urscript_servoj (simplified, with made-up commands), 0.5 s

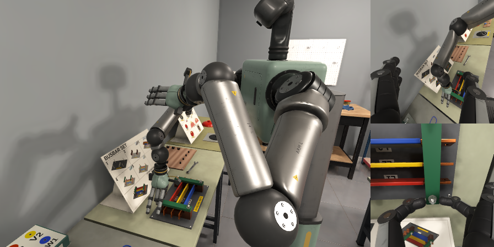R joints 69 18 -101 83 -68 -17 80, 483 -58 901, -1 3 -100, 29 96 3, 23, tips 0 -21 129, 23 102 130, 0 20 131, -23 101 130. L joints 42 49 -11 144 -69 0 163, 434 48 1381, 37 -85 -37, -88 -21 -42, 126, tips 0 76 145, 23 -74 147, 0 -74 147, -23 -74 147. Torso joints 928. Base. Camera 395 782 1548, -2 -95 -31, -100 2 1
right: servoj([1.1983, 0.3154, -1.7712, 1.4450, -1.1801, -0.2944, 1.3901])
right: rq_move(208)
right: set_thumb([0.000, -0.021, 0.129])
right: set_index([0.023, 0.102, 0.130])
right: set_middle([0.000, 0.020, 0.131])
right: set_ring([-0.023, 0.101, 0.130])
left: servoj([0.7373, 0.8486, -0.1881, 2.5197, -1.2078, 0.0007, 2.8519])
left: rq_move(0)
left: set_thumb([0.000, 0.076, 0.145])
left: set_index([0.023, -0.074, 0.147])
left: set_middle([0.000, -0.074, 0.147])
left: set_ring([-0.023, -0.074, 0.147])
set_torso([0.928])
set_base([0.000, 0.000, 0.0000])

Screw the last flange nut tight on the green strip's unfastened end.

right: servoj([1.1874, 0.3027, -1.7555, 1.4241, -1.2004, -0.3071, 1.4699])
right: rq_move(227)
right: set_thumb([0.000, -0.016, 0.129])
right: set_index([0.023, 0.103, 0.130])
right: set_middle([0.000, 0.015, 0.131])
right: set_ring([-0.023, 0.102, 0.129])
left: servoj([0.7360, 0.8490, -0.1874, 2.5196, -1.2072, 0.0011, 2.8510])
set_base([0.000, 0.000, 0.0004])
